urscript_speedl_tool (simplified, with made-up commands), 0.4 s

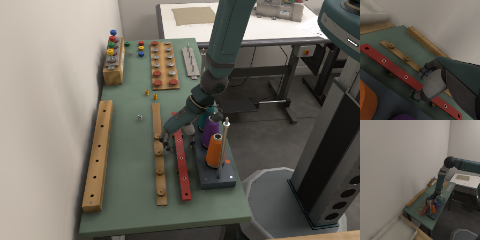R 1 649 596, 8 99 -11, -99 7 -11, 44, tips 15 17 124, 21 76 125, 4 76 125. Base. Camera 1513, 0 67 74, 100 0 0

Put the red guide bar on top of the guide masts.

speedl(in_tool([-0.004, 0.002, 0.017, 0.00, 0.00, 0.00]), a=5)
rq_move(140)
set_thumb([0.000, 0.000, 0.000])
set_index([0.000, 0.000, 0.000])
set_middle([0.000, 0.000, 0.000])
set_base([0.000, 0.000, 0.000])
